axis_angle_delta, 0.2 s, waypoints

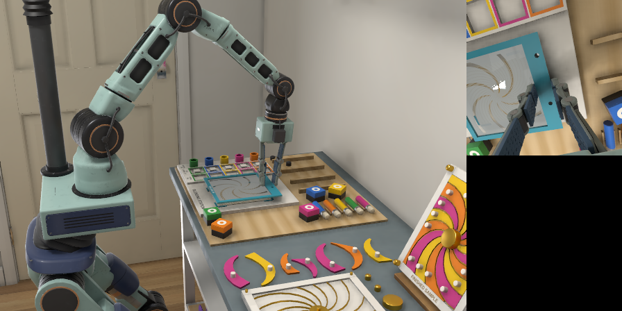R 513 87 61, -9 0 -100, 100 0 -9, 27. Base. Camera -2 -1375 747, 25 90 -37, 96 -27 0

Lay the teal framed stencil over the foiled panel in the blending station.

position: 0.0 0.1 -0.4; rotation: -0.15 0.97 0.18 0.2; gripper: 2.3
